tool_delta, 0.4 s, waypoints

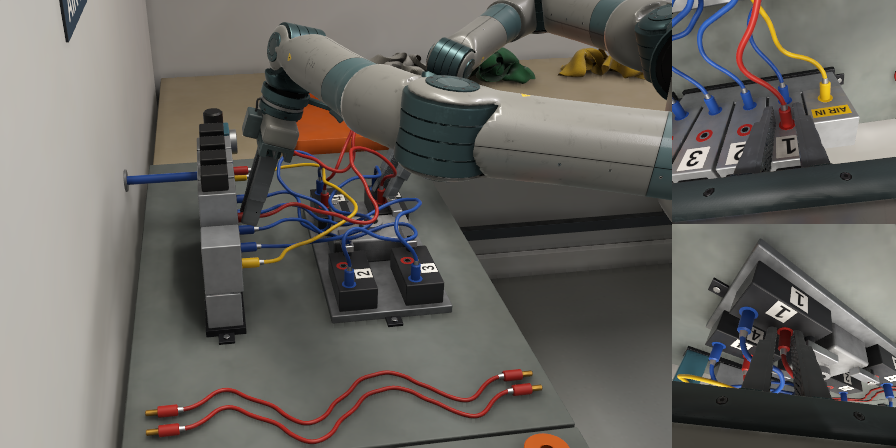R 89 671 1347, -45 82 -36, 63 1 -77, 19. L -131 590 1112, -30 95 -5, 15 0 -99, 23. Base. Camera 1583, 0 48 88, 100 0 0

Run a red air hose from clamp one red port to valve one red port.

R497501459500500500500 L493504450500500500500 B500500500
